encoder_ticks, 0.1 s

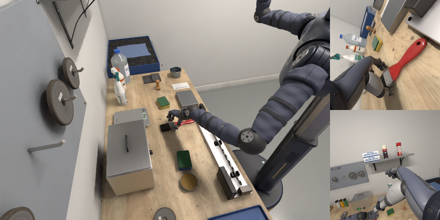R joints 82 35 -17 113 -94 79 -114, 439 -86 705, 1 85 -52, 89 23 39, 96, tips 15 -12 123, 21 106 124, 4 106 125, -13 107 122, -28 104 102. L joints 20 52 -43 90 35 -33 -12, 559 342 23, 29 31 -91, -76 65 -2, 64, tips 15 -7 125, 23 -86 126, 6 -87 125, -10 -40 66, -21 -39 60. Torso joints 891. Camera 209 933 792, 41 -60 -69, -84 -54 -3
2980,2451,1853,3329,982,2951,756,96,15,-12,123,21,106,124,4,106,125,-13,107,122,-28,104,102,2277,2635,1559,3070,2449,1673,1914,64,15,-7,125,23,-86,126,6,-87,125,-10,-40,66,-21,-39,60,891

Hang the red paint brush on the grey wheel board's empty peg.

2980,2451,1853,3329,982,2950,756,96,15,-12,123,21,106,124,4,106,125,-13,107,122,-28,104,102,2274,2630,1557,3060,2445,1680,1913,65,15,-7,124,23,-86,126,6,-87,125,-10,-40,66,-21,-39,59,891
